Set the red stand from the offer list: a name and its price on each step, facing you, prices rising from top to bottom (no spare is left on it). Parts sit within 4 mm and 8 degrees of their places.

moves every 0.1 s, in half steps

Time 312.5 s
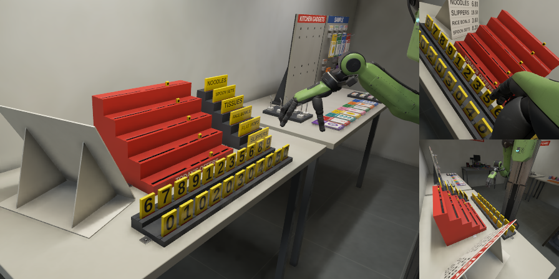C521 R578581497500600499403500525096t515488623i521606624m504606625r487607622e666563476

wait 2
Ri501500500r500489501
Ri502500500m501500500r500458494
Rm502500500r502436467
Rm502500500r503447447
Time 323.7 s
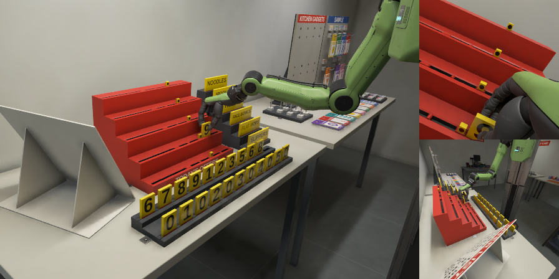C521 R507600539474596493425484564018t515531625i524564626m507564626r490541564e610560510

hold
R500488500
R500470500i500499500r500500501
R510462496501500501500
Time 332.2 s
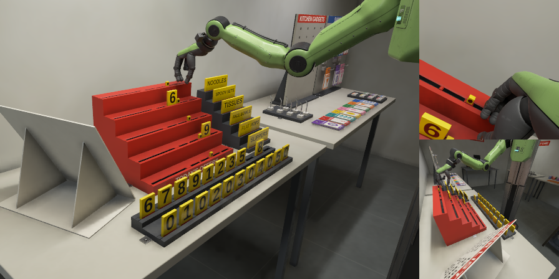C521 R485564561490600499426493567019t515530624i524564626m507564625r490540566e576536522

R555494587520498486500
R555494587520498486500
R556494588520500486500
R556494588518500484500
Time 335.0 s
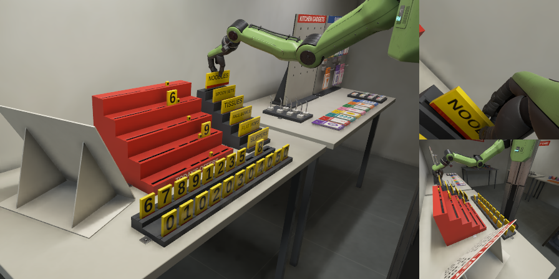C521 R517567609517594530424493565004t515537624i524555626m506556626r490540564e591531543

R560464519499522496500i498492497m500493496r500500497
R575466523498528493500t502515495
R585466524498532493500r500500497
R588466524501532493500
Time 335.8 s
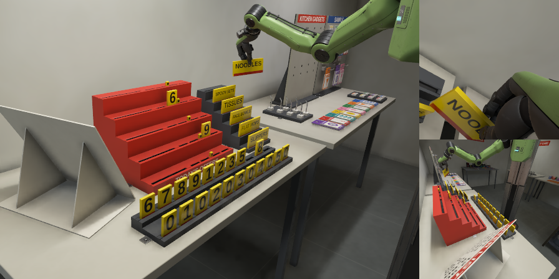C521 R548553618535592521454497589003t515537624i523555626m507556625r490541558e606528553

R524490504500510497500
R510496501
Rr500501499
hold
hold
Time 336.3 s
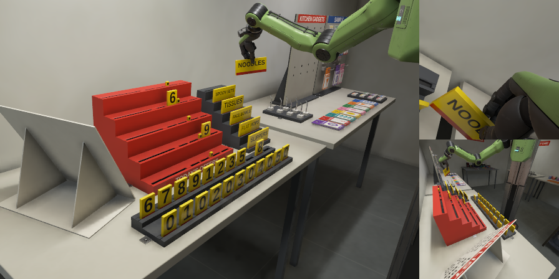C521 R551552618537591519458498591003t515537624i523555626m507556625r490542556e607527554

B500500505
B501500515
B502500528
R494500497 B502500539
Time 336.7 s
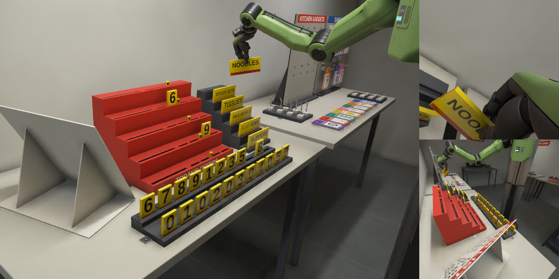C521 R541552614535591521453498588003t515537624i523555626m507556625r490542556e603527553

B503500548
R497498497 B503500556
R500498497 B504500564
R500498497502498499500 B504500571
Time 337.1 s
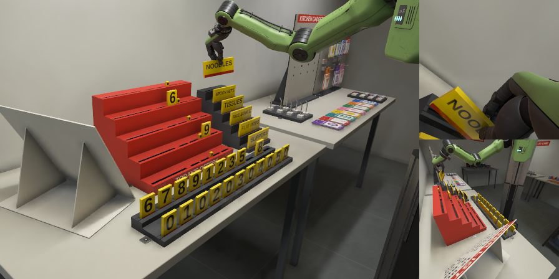C521 R516552597532591526441498581003t515537624i523555626m507556625r490542556e584527546

B505500576
R498500497500500500500 B505500580
B505500582
R499498498 B504500582
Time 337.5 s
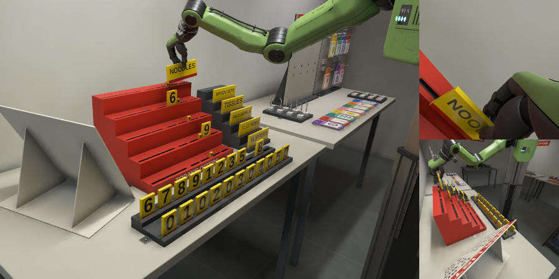C521 R477553560524591533422498562003t515537624i523555626m507556625r490542556e559527530

B505500580
B505500578
B505500574
B504500568
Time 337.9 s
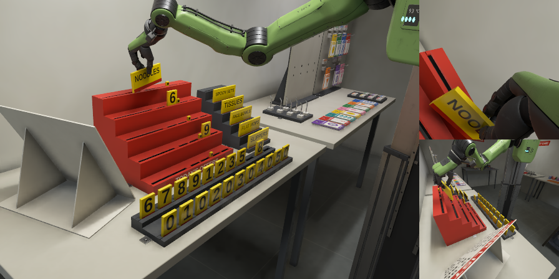C521 R455552526517591537411498545003t515537624i523555626m507556625r490542556e539527510

B504500560
R502498502 B503500551
B502500542
R502500502 B502500532
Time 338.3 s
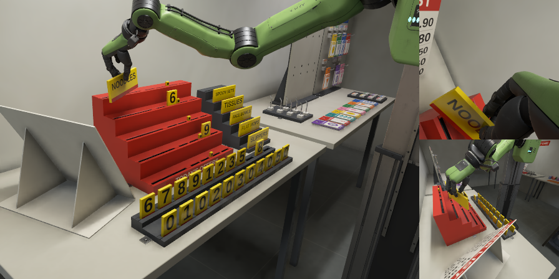C521 R442552494511591540404498530003t515537624i523555626m507556625r490542556e528527494

B502500521
R500500502 B501500509
hold
hold
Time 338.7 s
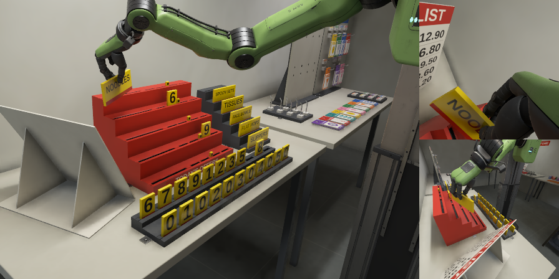C521 R441552489510591540404498527003t515537624i523555626m507556625r490542556e526527490

R502498502
hold
R500500498500500500500
hold
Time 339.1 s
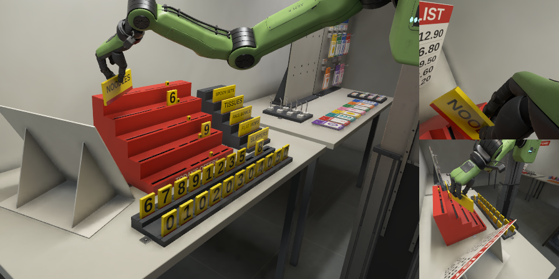C521 R441552489510591540404498527003t515537624i523555626m507556625r490542556e526527490

hold
R503508512500506502500
R509520525498516504500
R512530541496524506500
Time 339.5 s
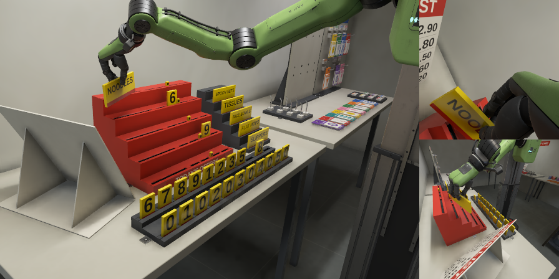C521 R442555493511592538406497535003t515537624i523555626m507556625r490542556e527527492

R515536551496530508500
R519540557495534510500
R519540555496534508500
R515532545498528506500
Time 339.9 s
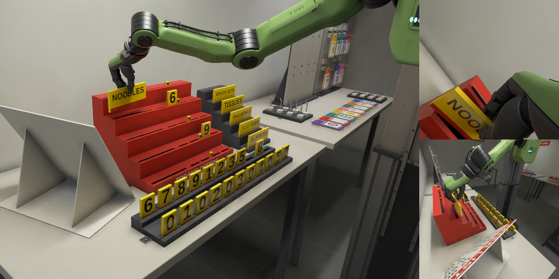C521 R445564504514593533417493556003t515537624i523555626m507556625r490542556e530528496

R512522531498520506500
R507510516500510504500
hold
hold
hold
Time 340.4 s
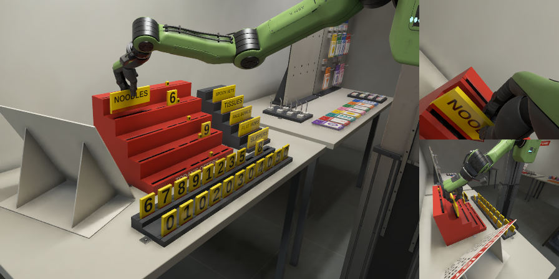C521 R446566507514594531421491561003t515537624i523555626m507556625r490542556e531528498

hold
hold
R506504508502502500500
R511508517504502498500
R509512517504502498500
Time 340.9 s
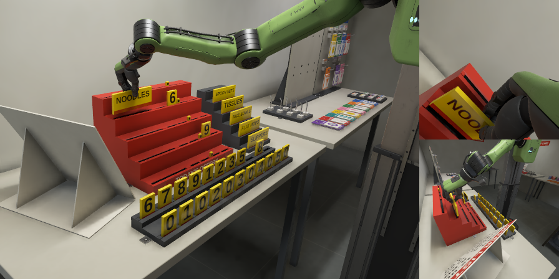C521 R447567509515593533422491562003t515537624i523555626m507556625r490542556e531528499

R505514512
R502514506500500498500t501514495i499492497m499492497r500501500
R500512500
R500510498498500498500
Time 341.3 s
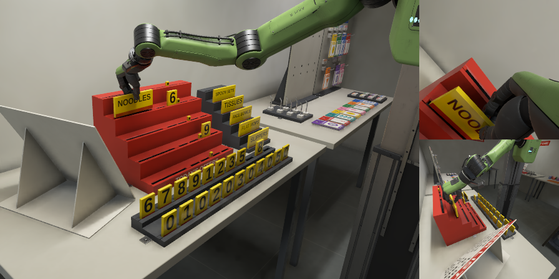C521 R448570511516593533422491562003t515537624i524555625m507556625r490543556e532529499

R500508500
R496508498498500498500
R494510496496500496500
R494510498
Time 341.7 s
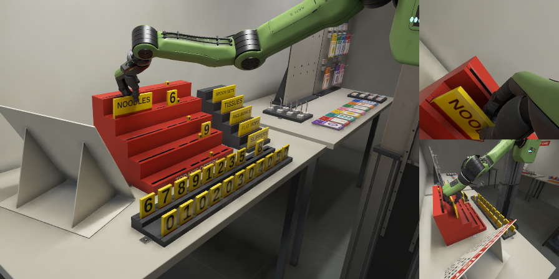C521 R448571511518593531422494562003t514537624i524555625m507555625r490543556e531529498

R496510498
R500512498
R502512498
R502510498
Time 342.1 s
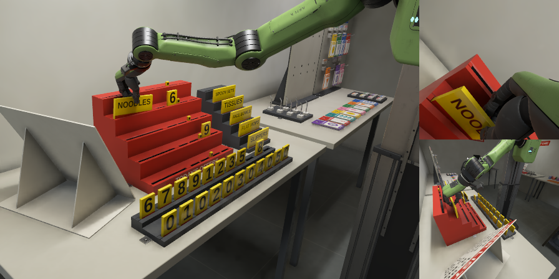C521 R448573511518593531422494562003t513537624i524555625m507555625r490543556e531529497

Rt504514495
R500508500500500500500
hold
R500506498
R500498498
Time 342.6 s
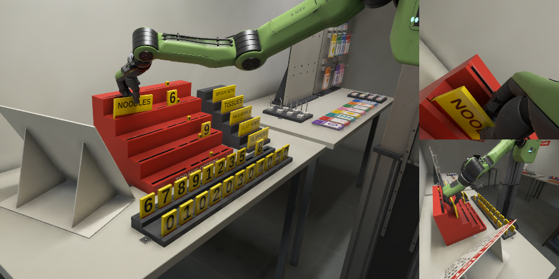C521 R448573511518593531422494562003t513537624i524555625m507555625r490543556e531529497

R500486498502500500500
R500476498
R502472498502502500500
R502480500
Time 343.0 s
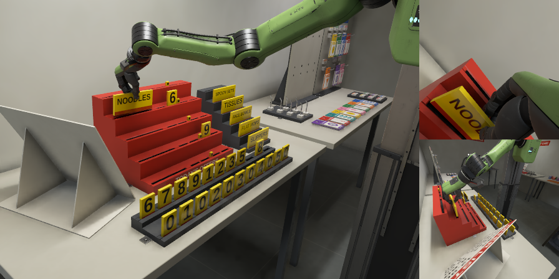C521 R448568511518593532423493563003t514537624i524555625m507555625r490543556e531528498

hold
hold
hold
R500502498500498502500
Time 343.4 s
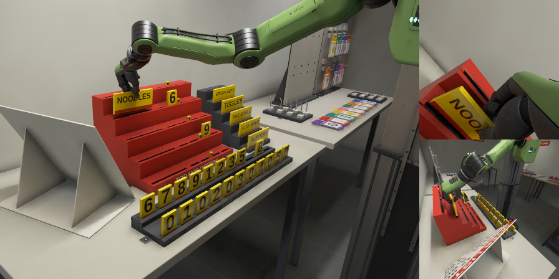C521 R448568511518593532423493563003t514537624i524555625m507555625r490543556e531528498

R500504496502498504500t504515496i499493498m499492496
R502508496500498502500
R500510500
R500512500
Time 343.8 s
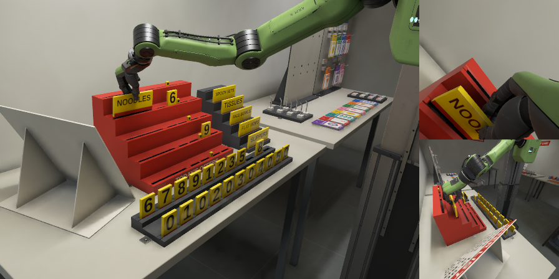C521 R448570511516593533422492562003t515537625i525555626m507555625r490543556e531529499

R500510500
R504508502
R506508504
R504508502
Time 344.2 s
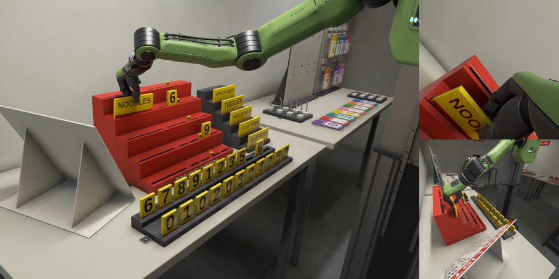C521 R448572511516593533422492562003t515537625i525555626m507555625r490543556e532529499

R500510502
R496510500498500498500
R494510498496500496500
hold
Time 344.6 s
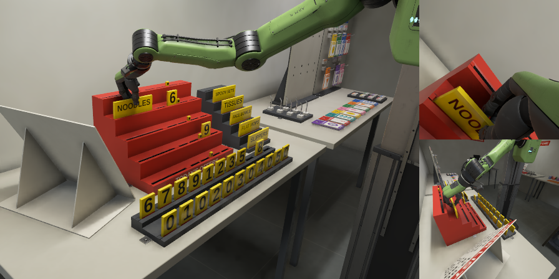C521 R447574511518593531422495562003t515537625i525555626m507555625r490543556e531529497

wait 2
Rt502507497i499496498m499496498
Rt499500500i500499500m500499500
Rt500499500i500502500m500502500
Rt500498500i500503500m500503500
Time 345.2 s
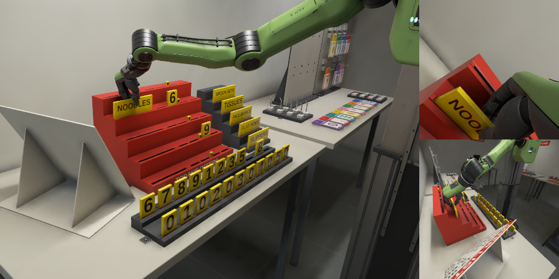C521 R447574511518593531422495562005t514535625i525555626m506555626r490543556e531529497

Rt501497500i500504500m500504500
Rt501493500i500508500m500507500r500499502
Rt501495500i499506500r500499505
Rm500504500r500499505
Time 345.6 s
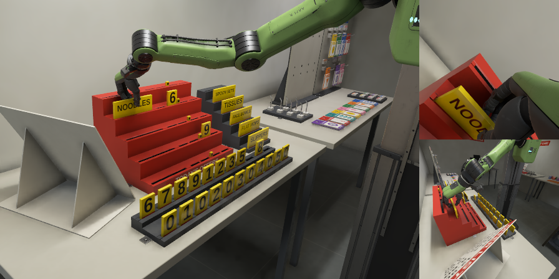C521 R448574511518593531422495562017t515530625i525563626m506561625r490543558e531529497

Rt500500499r500499505
Rr500499505
Rm500502501r500499504
Rm500503500r500499503
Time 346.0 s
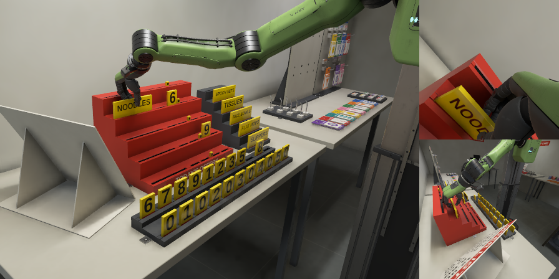C521 R448574511518593531422495562018t515530624i524564626m506562625r490541564e531529497

R500490500
R500472500502500500500r500499501
R504460492502504502500m500502501
R517458477502508508500m500499500
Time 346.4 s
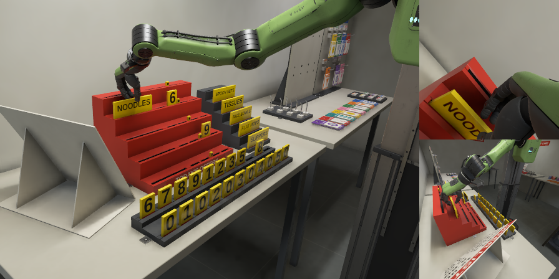C521 R448570511518593532422494562019t515530624i524564626m506565625r490540566e531528498

R532476462499510512500
R545506450497510516500
R549538447491510518500
R551560449487510519500
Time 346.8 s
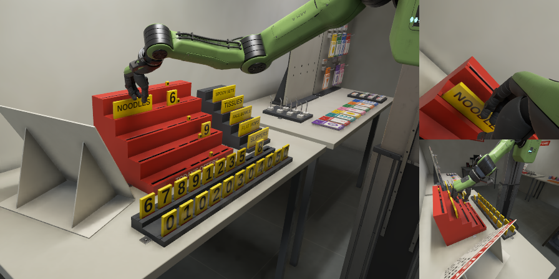C521 R456570501509595528428486568019t515530624i524564626m506564625r490540566e537533502

R551572453483510519500
R553576453481508519500
R553574455479506519500
R555576457475506519500
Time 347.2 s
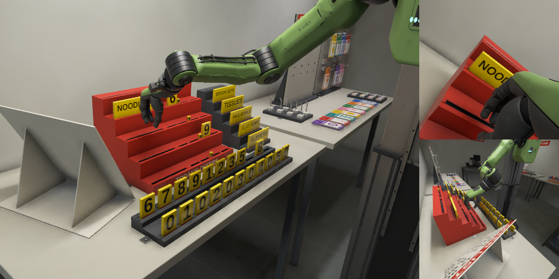C521 R467585491496599515434486574019t515530624i524564626m506564625r490540566e548541505

R552572459473506518500
R550566463471506516500
R542554470475504513500
R531540478481504509500
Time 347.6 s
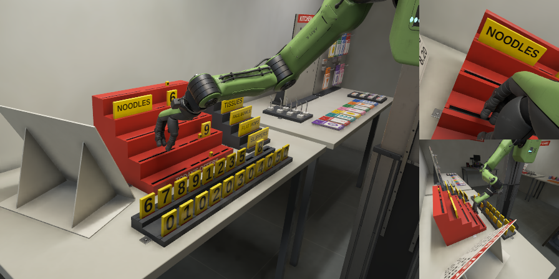C521 R477599483485599496439494579019t515530624i524564626m506564625r490540566e559545509

R519524485488502505500
R508512492
hold
hold
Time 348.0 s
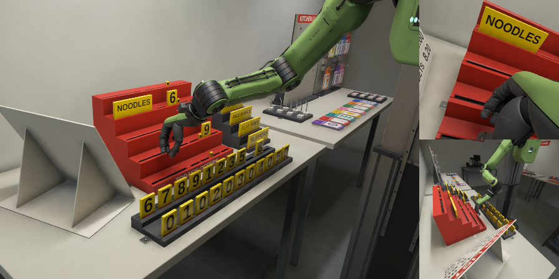C521 R479602481483598491440497580019t515530624i524564626m506564625r490540566e562546510

R500500498
hold
B499500501
B494500511
B483500528
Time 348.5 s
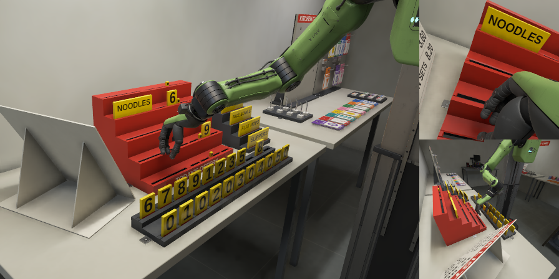C521 R479602479483598490438497578019t515530624i524564626m506564625r490540566e562546509

R502498498 B472499546
R504496500 B465498558
R504496501 B464498561
R500498500500500500500 B467498554
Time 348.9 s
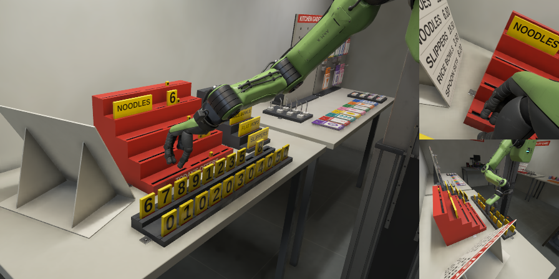C521 R486602462485598488426497567019t515530624i524564626m506564625r490540566e562546506

B475499540
B487500522
R498502499
R498504499
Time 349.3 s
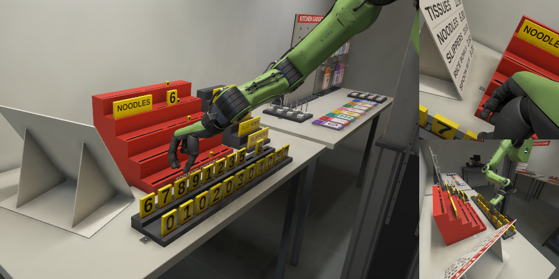C521 R489602457485598487422497563019t515530624i524564626m506564625r490540566e563546505

hold
hold
hold
R503510499501500496500
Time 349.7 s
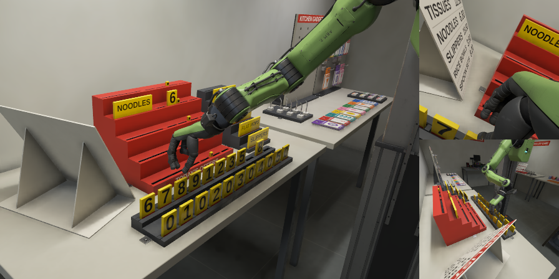C521 R489602457486598487422497563019t515530624i524564626m506564625r490540566e563546505

R503524497502502494500
R503536497500502492500
R503542499500500494500t500503500i500494499m500496500
R501538503497498495500t500504500
